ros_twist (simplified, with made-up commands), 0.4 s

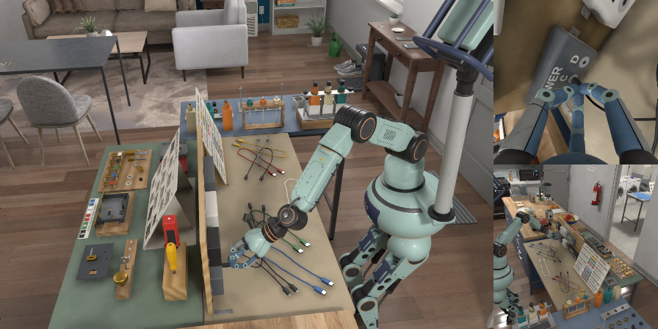R 665 309 951, 77 -1 -64, -64 -2 -77, 3, tips 0 -2 145, 7 10 148, -8 10 148. Base. Camera 706 1237 1965, -9 -82 -57, -99 12 -2

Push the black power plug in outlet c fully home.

twist: {linear: {x: -0.035, y: 0.000, z: -0.004}, angular: {x: 0.00, y: 0.04, z: 0.00}}
gripper: {position: 0.000}
thumb: {thumb_x: 0.000, thumb_y: -0.011, thumb_z: 0.002}
index: {index_x: 0.009, index_y: 0.008, index_z: 0.002}
middle: {middle_x: -0.008, middle_y: 0.009, middle_z: 0.005}
cmd_vel: {linear: {x: 0.001, y: 0.000}, angular: {z: -0.001}}
